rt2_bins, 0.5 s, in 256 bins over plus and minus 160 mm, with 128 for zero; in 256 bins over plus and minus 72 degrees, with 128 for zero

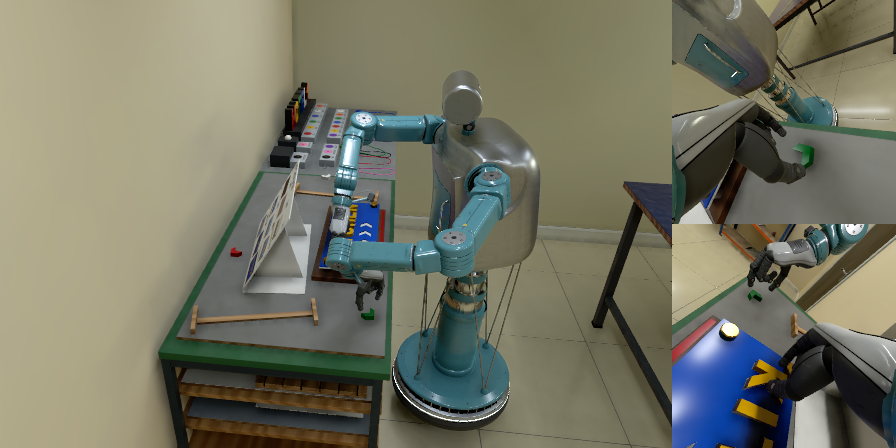R 487 127 912, 0 0 -100, 36 93 0, 15, tips 15 25 124, 15 67 125, 6 43 74. L 427 357 887, 0 0 -100, 78 62 0, 35, tips 15 -13 124, 15 -81 125, 7 -43 74. Base. Camera 649 1515 1820, -9 -86 -50, -100 9 2

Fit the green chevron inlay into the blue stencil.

0 128 128 128 128 128 52 242 128 133 127 129 123 127 128 128 128 128 128 128 128 128 128 163 128 128 128 128 128 128 128 128 128 128 128 128
